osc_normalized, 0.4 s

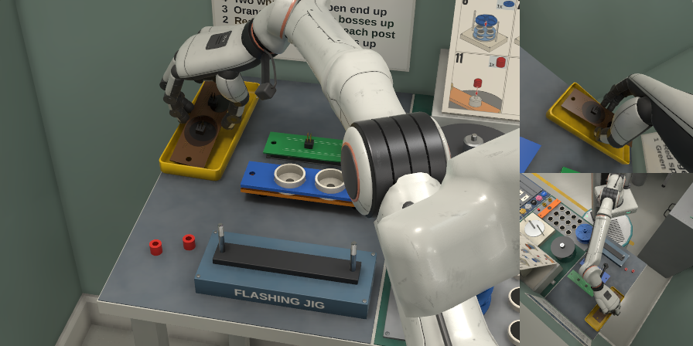R 848 -308 46, 25 -12 -96, 84 53 15, 53, tips 21 28 176, 33 102 178, 9 102 178, -14 60 80, -31 59 72. Base. Camera -105 412 892, 58 -51 -63, -68 -74 -3

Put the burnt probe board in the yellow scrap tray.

[-0.001, 0.003, -0.044, 0.000, 0.000, 0.000, 0.44, -0.003, -0.048, 0.005, 0.006, 0.026, 0.003, -0.001, 0.027, 0.006, 0.000, 0.000, 0.000, 0.000, 0.000, 0.000, 0.000, 0.000, 0.000]
